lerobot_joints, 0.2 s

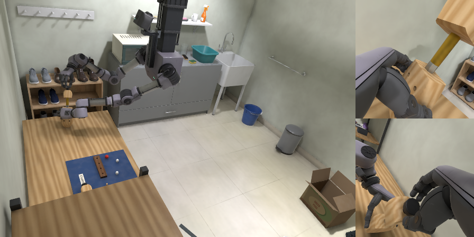R joints 43 6 87 52 -86 -29, 664 -153 288, 14 40 -91, 64 66 39, 41, tips 15 19 124, 23 75 126, 5 74 125, -11 40 66, -27 38 59. L joints 52 -14 32 50 -50 -19, 690 -73 109, -13 -71 -69, -94 31 -15, 75, tips 16 -1 124, 25 -91 126, 5 -91 125, -15 -92 121, -34 -75 112. Torso joints 507. Base. Camera 877 1581 1200, -49 -69 -54, -86 47 18
{"right_j1.pos": 43.3, "right_j2.pos": 6.2, "right_j3.pos": 86.5, "right_j4.pos": 52.3, "right_j5.pos": -86.5, "right_j6.pos": -28.8, "right_grip.pos": 42, "right_thumb_x.pos": 15.2, "right_thumb_y.pos": 19.0, "right_thumb_z.pos": 124.3, "right_index_x.pos": 23.0, "right_index_y.pos": 74.7, "right_index_z.pos": 125.7, "right_middle_x.pos": 5.0, "right_middle_y.pos": 74.2, "right_middle_z.pos": 125.4, "right_ring_x.pos": -11.3, "right_ring_y.pos": 40.1, "right_ring_z.pos": 66.0, "right_little_x.pos": -27.1, "right_little_y.pos": 37.8, "right_little_z.pos": 59.0, "left_j1.pos": 51.8, "left_j2.pos": -13.8, "left_j3.pos": 32.4, "left_j4.pos": 49.6, "left_j5.pos": -50.0, "left_j6.pos": -19.1, "left_grip.pos": 78, "left_thumb_x.pos": 16.4, "left_thumb_y.pos": -1.0, "left_thumb_z.pos": 124.5, "left_index_x.pos": 24.5, "left_index_y.pos": -91.0, "left_index_z.pos": 125.5, "left_middle_x.pos": 5.0, "left_middle_y.pos": -91.4, "left_middle_z.pos": 125.0, "left_ring_x.pos": -14.8, "left_ring_y.pos": -92.0, "left_ring_z.pos": 121.5, "left_little_x.pos": -33.8, "left_little_y.pos": -74.6, "left_little_z.pos": 111.7, "t1.pos": 506.7, "forward.pos": 0.0, "left.pos": 0.0, "turn_left.pos": 0.0}

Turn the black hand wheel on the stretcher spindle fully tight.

{"right_j1.pos": 43.3, "right_j2.pos": 6.2, "right_j3.pos": 86.6, "right_j4.pos": 52.1, "right_j5.pos": -86.5, "right_j6.pos": -28.4, "right_grip.pos": 32, "right_thumb_x.pos": 15.2, "right_thumb_y.pos": 23.9, "right_thumb_z.pos": 124.3, "right_index_x.pos": 22.0, "right_index_y.pos": 68.5, "right_index_z.pos": 125.7, "right_middle_x.pos": 5.0, "right_middle_y.pos": 69.1, "right_middle_z.pos": 125.4, "right_ring_x.pos": -11.5, "right_ring_y.pos": 40.2, "right_ring_z.pos": 65.8, "right_little_x.pos": -27.3, "right_little_y.pos": 37.8, "right_little_z.pos": 59.1, "left_j1.pos": 51.7, "left_j2.pos": -13.6, "left_j3.pos": 32.5, "left_j4.pos": 49.9, "left_j5.pos": -50.2, "left_j6.pos": -19.1, "left_grip.pos": 63, "left_thumb_x.pos": 16.1, "left_thumb_y.pos": -36.8, "left_thumb_z.pos": 120.9, "left_index_x.pos": 23.6, "left_index_y.pos": -72.4, "left_index_z.pos": 124.8, "left_middle_x.pos": 5.0, "left_middle_y.pos": -84.9, "left_middle_z.pos": 124.6, "left_ring_x.pos": -15.1, "left_ring_y.pos": -90.1, "left_ring_z.pos": 121.8, "left_little_x.pos": -32.2, "left_little_y.pos": -64.3, "left_little_z.pos": 111.7, "t1.pos": 506.7, "forward.pos": 0.0, "left.pos": 0.0, "turn_left.pos": 0.0}
